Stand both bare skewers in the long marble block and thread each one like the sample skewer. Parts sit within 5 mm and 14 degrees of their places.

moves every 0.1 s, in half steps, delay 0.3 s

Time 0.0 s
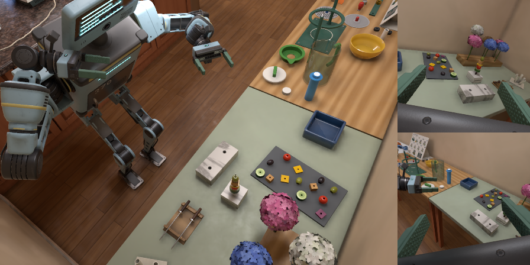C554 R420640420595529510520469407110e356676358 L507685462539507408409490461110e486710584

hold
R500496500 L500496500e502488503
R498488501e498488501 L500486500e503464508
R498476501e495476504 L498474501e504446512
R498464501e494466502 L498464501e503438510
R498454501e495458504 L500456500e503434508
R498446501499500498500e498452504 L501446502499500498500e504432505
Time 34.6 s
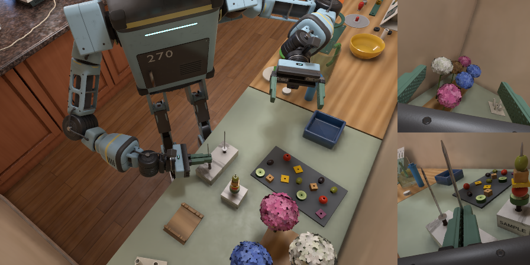C554 R497715380598515515515500401003e377700411 L554641373481506402402491518110e604652491

R500512500
R499512502
R499510502
R500510500
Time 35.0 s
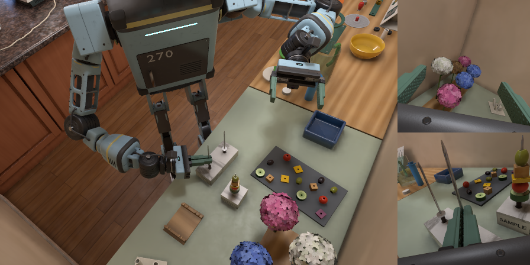C554 R497717380598515515515500401003e378701412 L554640373481506402402491518110e604652491

R501512498
R500512500
R500510500
R500512500
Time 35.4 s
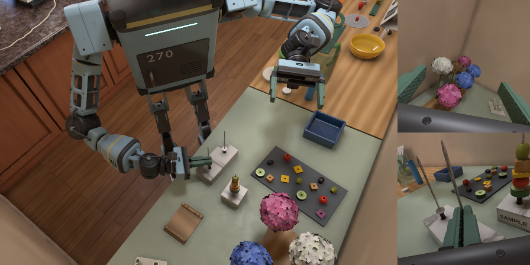C554 R496719380598515515515500401003e378702413 L554640373481506402402491518110e604652491

R500510500
R499508502
hold
R500500500500500500500
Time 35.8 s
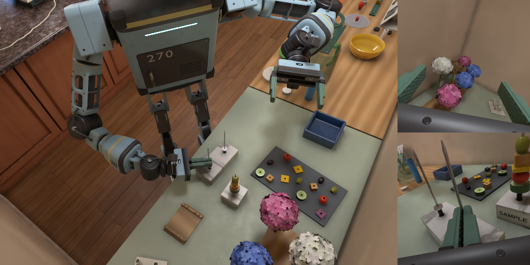C554 R497722380598515515515500401003e379703414 L554640373481506402402491518110e605652491

hold
hold
hold
hold
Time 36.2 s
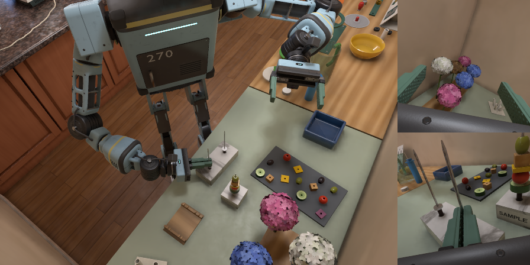C554 R496722380598514515515499401003e379703414 L554641373481506402402491518110e604652491

hold
R500500500500500500521
hold
hold
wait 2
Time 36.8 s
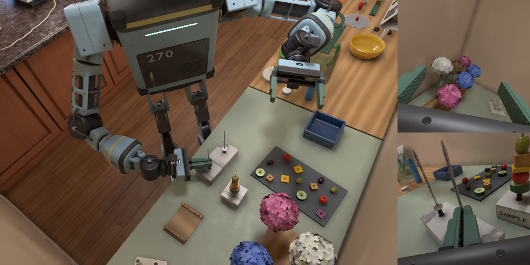C554 R497722380598514515515499401008e379703414 L554640373481506402402491518110e605652491

hold
hold
hold
hold
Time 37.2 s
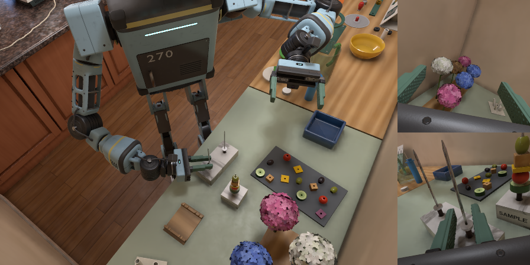C554 R497722380598514515515499401024e379703414 L554640373481506402402491518110e605652491

R477490496
R454478491501502503500
R439464485502510508500
R433452476503518511500
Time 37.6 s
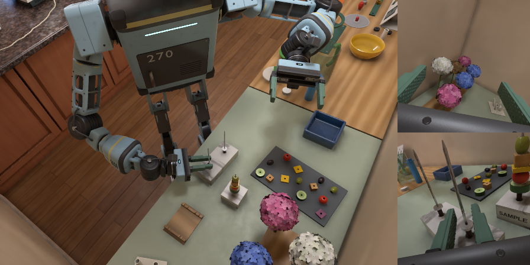C554 R497722380598514515515499401024e379703414 L554640373481506402402491518110e604652491

R431444471503526514500
R432440469504530516500
R439442473503528514500e422402470
R446450477504524512500e438404472
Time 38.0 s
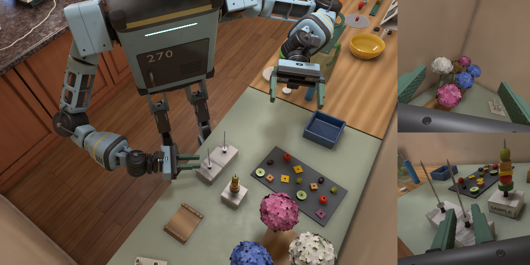C554 R484714377598519508508501400024e366696413 L554640373481506402402491518110e604652491

R451454477504522512500e451428492
R449452476504524512500e460462516
R445450474504526512500e464474525
R439450473505528515500
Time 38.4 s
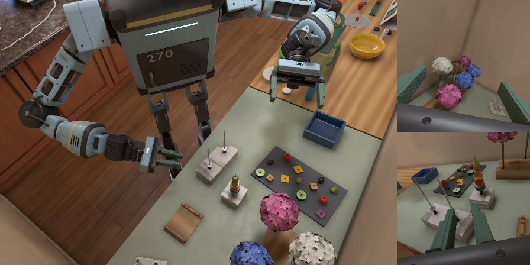C554 R471702371595530489487504401024e349676408 L554640373481506402402491518110e604652491

R434440470506530517500
R428438469506532517500
R428436469506532517500
R433440472504530516500
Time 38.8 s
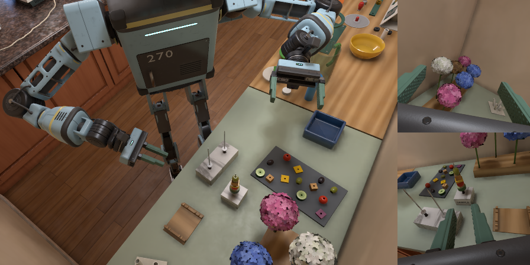C554 R459691366588540473469504405024e340668412 L554640373481506402402491518110e604652491

R440448476503526514500
R453462481503520511500
R469474489503514507500
R485486493502508504500
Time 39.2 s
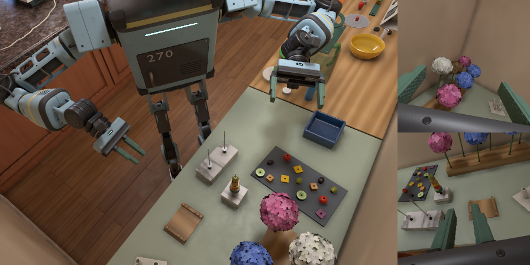C554 R443677360573552456447502415024e333656415 L554640373481506402402491518110e604652491

R495494497
hold
hold
L500504500500500500460
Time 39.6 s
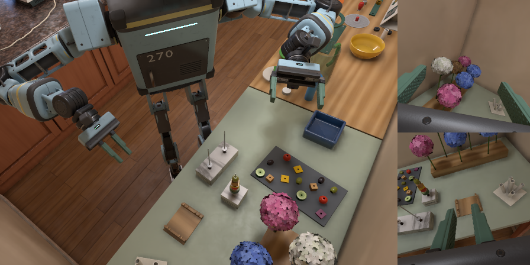C554 R436671357565557449438501422024e331650416 L554641373481506402402491518110e604652491

L506524494504496500460
L512550488509492501460
L517576482516490500460
L521596480519488500470
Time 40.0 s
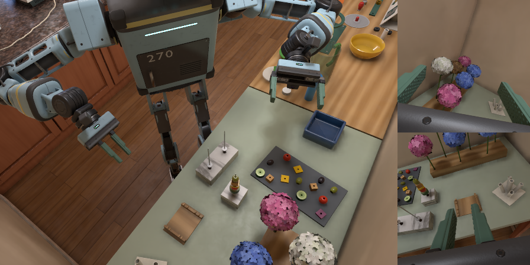C554 R436671357564557449438501422024e331650416 L554641373481506402402491518108e604652491

L524604479522484499500
L524608479524484498500
L524606479527484498500
L524606479528482496500
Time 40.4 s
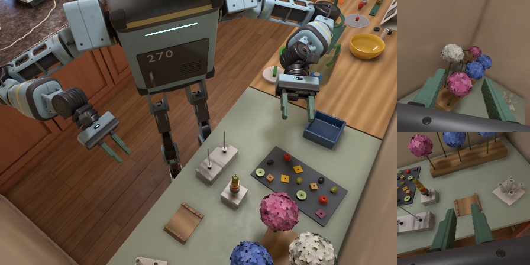C554 R436671357564557449438501422024e331650416 L558656369488517402401489510050e603657489

L524606479529482494500
L525608482528482496500
L525606482525482497500
L525604482521480496500
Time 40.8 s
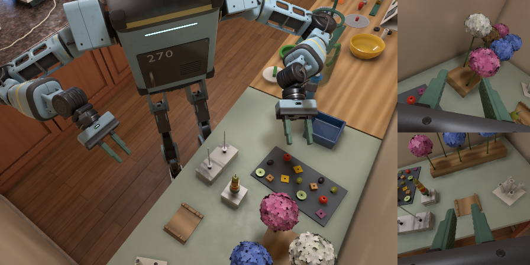C554 R436671357564557449438501422024e331650416 L563680365501536407401491495049e600664484

L524602479516480496500
L523600481513482498500
L522588483508484498500
L518574485504486498500
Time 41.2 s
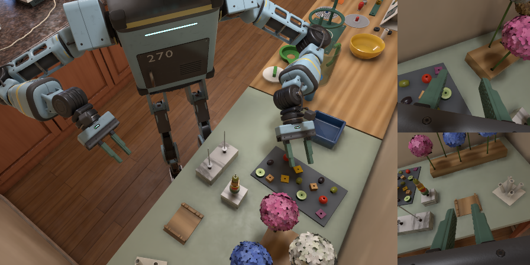C554 R436671357564557449438501422024e331650416 L568703361515552416402496480049e595672476

L512552491503488499500
L508532495
L504514498501498498500
hold
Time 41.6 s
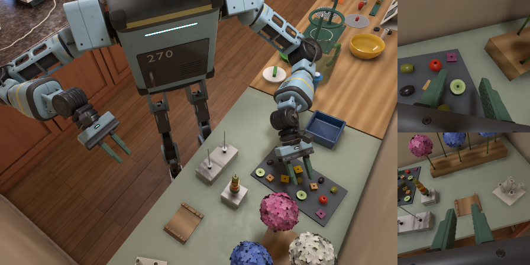C554 R436671357564557449438501422024e331650416 L573723357526557422405499468049e588681470

hold
hold
L501520491
L503542483499498502500
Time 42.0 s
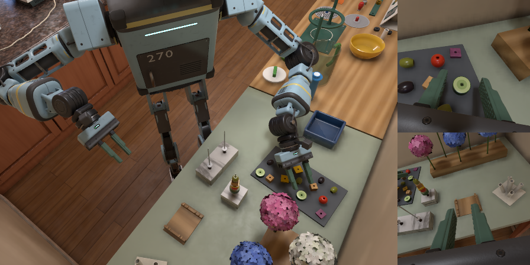C554 R436671357564557449438501422024e331650416 L574727356528558424406500465049e586683469

L503548483
L502540485
L503530488
L502522492
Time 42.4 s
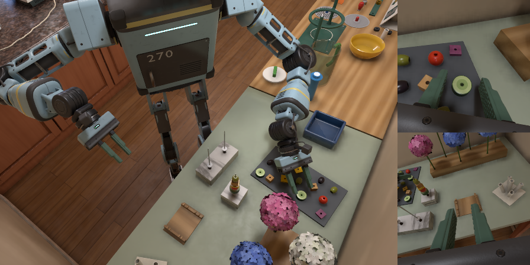C554 R436671357564557449438501422024e331650416 L574733354528558424406500465049e584685468

hold
L500504500
hold
L500500500500500500497
